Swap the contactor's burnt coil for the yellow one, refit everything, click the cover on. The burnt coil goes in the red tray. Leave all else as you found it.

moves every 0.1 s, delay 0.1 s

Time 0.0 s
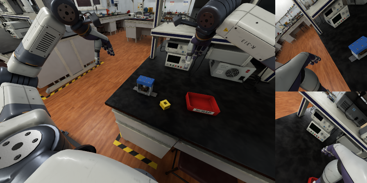C544 R563552360500600500544500590096t515488623i521606624m504606625r487607622l472604602e601532276 L458551368500600500456500410096t515512623i521394624m504394625r487393622l472396602e388553317

hold
B500504500
B500513500
B500527500
B500541500
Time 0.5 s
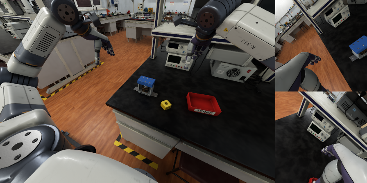C544 R562552360500600500544500590096t515488623i521606624m504606625r487607622l472604602e600532277 L458551368499600500456500410096t515512623i521394624m504394625r487393622l472396602e387553318

B500552500
B500559500
B500563500
B500565500
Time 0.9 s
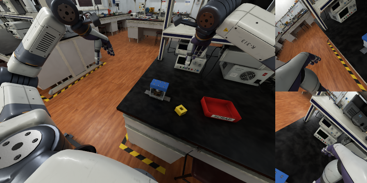C544 R563552360500600500544500590096t515488623i521606624m504606625r487607622l472604602e601532276 L458551368500600500456500410096t515512623i521394624m504394625r487393622l472396602e388553317

B500562500
B500557501
B501550501
B501540500
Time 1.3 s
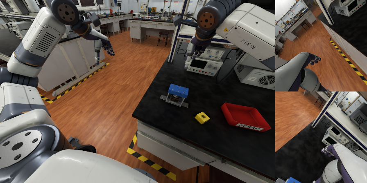C544 R563552360500600500544500590096t515488623i521606624m504606625r487607622l472604602e604532275 L458551368500600500456500410096t515512623i521394624m504394625r487393622l472396602e391553316

B500526500
B499513500
hold
hold
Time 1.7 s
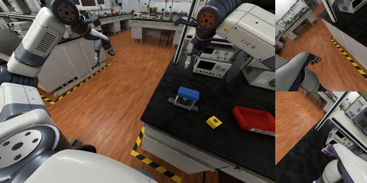C544 R563552360500600500545500590096t515488623i521606624m504606625r487607622l472604602e602531276 L458551368500600500455500410096t515512623i521394624m504394625r487393622l472396602e389553317

hold
hold
hold
hold
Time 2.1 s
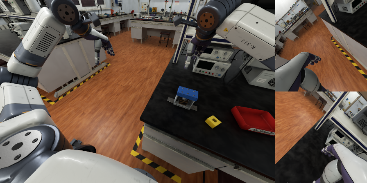C544 R563552360500600500544500590096t515488623i521606624m504606625r487607622l472604602e602532276 L458551368500600500456500410096t515512623i521394624m504394625r487393622l472396602e388553317

hold
hold
hold
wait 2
Rr500497501
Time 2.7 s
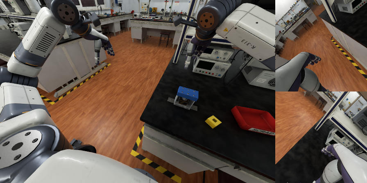C544 R563552360500600500544500590096t515488623i521606624m504606625r487607622l472604602e602532276 L458551368500600500456500410096t515512623i521394624m504394625r487393622l472396602e388553317

Ri501500500m501500500r500476499l501488505
Ri502500500m502500500r501442481l505457504
Rr502440455l507437481
Ri502500500r502461450l505449456
Rl503477458
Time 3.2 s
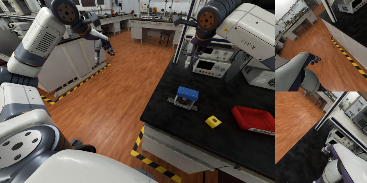C544 R563552360500600500544500590096t515488623i523605624m506606625r489544591l477549597e601532276 L458551368500600500456500410096t515512623i521394624m504394625r487393622l472396602e388553317

Rr501499488l501498477
Rl500502493
R500502498t500508501i500489501m500492500r501501496l500501495
R501509494t500512501i500485501m500488500
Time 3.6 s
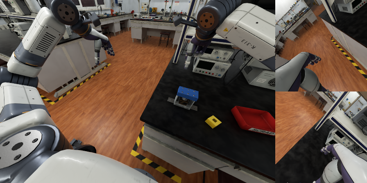C544 R563552360500600500544500590096t515488623i524605624m506606625r490540570l479539563e602532276 L458551368500600500456500410096t515512623i521394624m504394625r487393622l472396602e388553317

R503517488t500513501i500487500m500488500r500500497
R504526482t500505500i500496500m500495500
R505532477t500505500i500499500m500495500
R505536474t500505500i500497500m500498500r500500499
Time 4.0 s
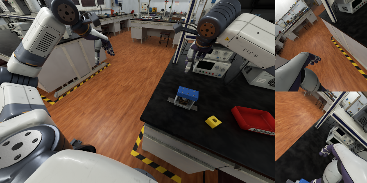C544 R564561354500600500544500590077t515501624i524591625m506594625r490540566l478539560e609537272 L458551368500600500456500410096t515512623i521394624m504394625r487393622l472396602e388553317

R505537474t500502500i500499500
R504536477t500501500m501498500
R503533482
R502527489m500498500
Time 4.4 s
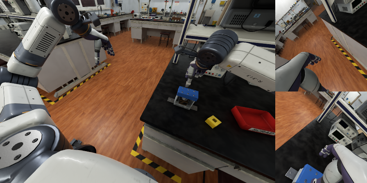C544 R566576344500600500544500590071t515504624i524589625m506591625r490540566l478539560e616545266 L458551368500600500456500410096t515512623i521394624m504394625r487393622l472396602e388553317

R501519494
R501509498
R500503500
hold
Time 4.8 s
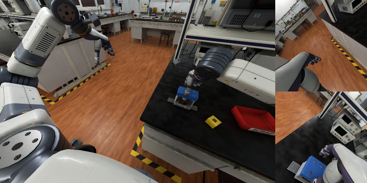C544 R566582342500600500545500590071t515504624i524590625m506590625r490540566l478539560e617547265 L458551368500600500456500410096t515512623i521394624m504394625r487393622l472396602e388553317

hold
R503501493
R506501487
R505505490
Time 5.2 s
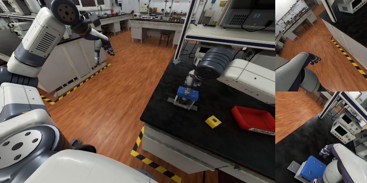C544 R566582341500600500544500590071t515504624i524590625m506590625r490540566l478539560e618547264 L458551368500600500456500410096t515512623i521394624m504394625r487393622l472396602e388553317

R502510496t500506500i500494500m500494500
R500511500t500512500i500488500m500488500
R500507500t500512500i500488500m500488500
R500504500t500511500i500489500m500489500
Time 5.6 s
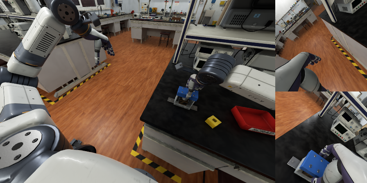C544 R568586338500600500544500590056t515511624i524582626m506582625r490540566l478539560e620549262 L458551368500600500456500410096t515512623i521394624m504394625r487393622l472396602e388553317

Rt501512499i499496500m500496499l501500499
R500503500t502531494i498487498m500487496r500500497l501500497
Rt504548484i498478495m499479492
Rt505549483i498476494m499477492r500500497
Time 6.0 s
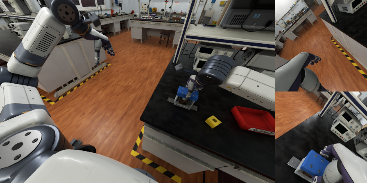C544 R568586338500600500544500590052t515513624i523580626m506580625r490540564l479539558e620550262 L458551368500600500456500410096t515512623i521394624m504394625r487393622l472396602e388553317

Rt505551481i498473494m499474492r500500497l500500498
R501502500l501500498
R501500500r500500497l501501498
R501496500r500500497l500501498
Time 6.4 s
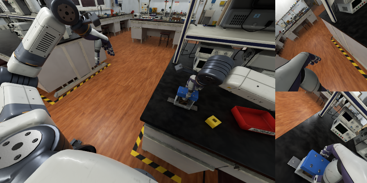C544 R568586338500600500544500590051t515514625i524580625m506580625r491540561l479539555e620549262 L458551368500600500456500410096t515512623i521394624m504394625r487393622l472396602e388553317

R501491500
R501485500i498472493m500474491r500501498l500500498
R500477500
R499476500r499501498l500501498
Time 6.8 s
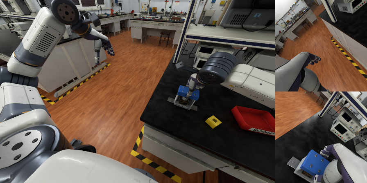C544 R568583338500600500544500590051t515514625i524580625m506580625r491540558l479540553e620548261 L458551368500600500456500410096t515512623i521394624m504394625r487393622l472396602e388553317

R500476500
R503476500
R510482498r500502499l500501499
R518489497
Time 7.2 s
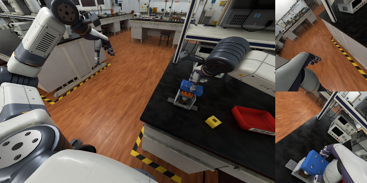C544 R568573338500600500544500590051t515514625i525579625m507580625r490541557l478541551e619543262 L458551368500600500456500410096t515512623i521394624m504394625r487393622l472396602e388553317

R528501495
R535510494
R542519492
R544523492
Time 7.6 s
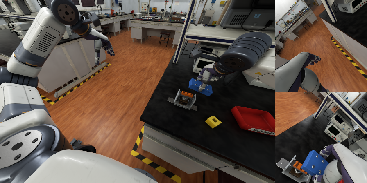C544 R579573336500600500545500590051t515514625i525579625m507580625r490543556l478542551e624544255 L458551368500600500456500410096t515512623i521394624m504394625r487393622l472396602e388553317

R545526492
R545527492
R542527493
R538528493
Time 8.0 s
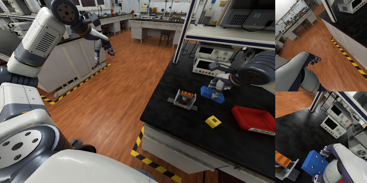C544 R597583333500600500544500590051t515514625i525579625m507580625r490543556l478542551e631550241 L458551368500600500456500410096t515512623i521394624m504394625r487393622l472396602e388553317

R530530495
R521532496
R510532498
R503531499
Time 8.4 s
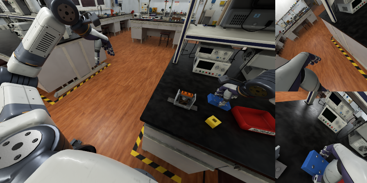C544 R610595331500600500544500590051t515514625i525579625m507580625r490543556l478542551e634556233 L458551368500600500456500410096t515512623i521394624m504394625r487393622l472396602e388553317

R500524500t506551480
R500516500
R500508500
R500505500
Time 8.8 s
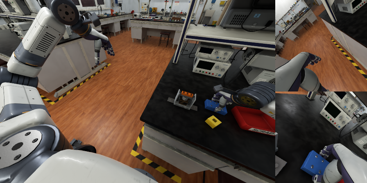C544 R611605330500600500544500590051t515513625i525579625m507580625r490543556l478542551e634560231 L458551368500600500456500410096t515512623i521394624m504394625r487393622l472396602e388553317

hold
hold
R500503499t504540488i497480496m499481495
Rt501514498i499493499m500493499
Rt500499500i500501500m500501500
